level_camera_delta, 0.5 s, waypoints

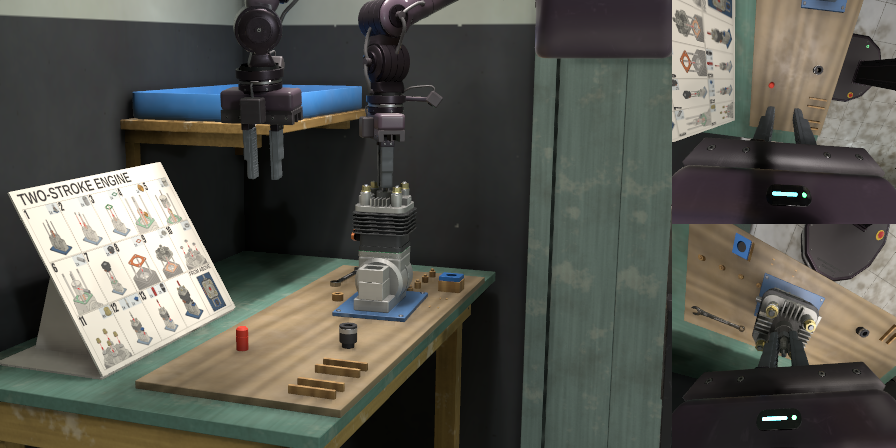R 88 236 1783, 0 100 0, 15 0 -99, 15. L -105 182 1484, 3 99 10, 96 0 -30, 26. Base. Camera 475, 0 17 98, 100 0 0

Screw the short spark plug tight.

R501500500500621500495 L500500500500500500500 B500500500
